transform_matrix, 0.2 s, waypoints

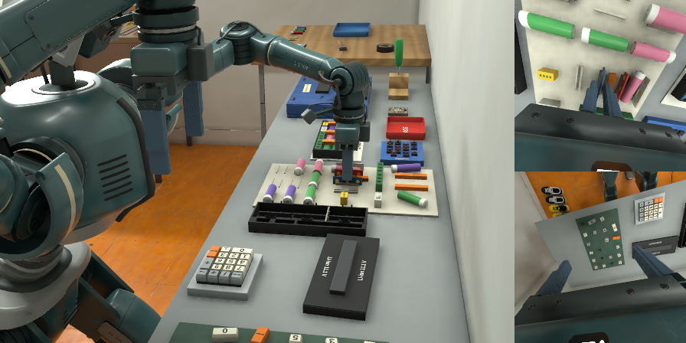R 319 -264 327, 0 0 -100, 0 100 0, 110. L 463 351 35, 0 1 -100, -1 100 1, 12. Base. Camera 564 -907 577, -21 89 -39, 98 22 -4
right matrix: -1.000 0.000 0.000 0.319 0.000 1.000 0.000 -0.264 0.000 0.000 -1.000 0.327; gripper: 0.110
left matrix: -1.000 -0.015 -0.004 0.463 -0.015 1.000 0.006 0.351 0.004 0.006 -1.000 0.035; gripper: 0.012
base: 0.000 0.000 0.000

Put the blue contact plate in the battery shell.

left matrix: -1.000 -0.015 -0.002 0.463 -0.015 1.000 0.006 0.351 0.002 0.006 -1.000 0.032; gripper: 0.000
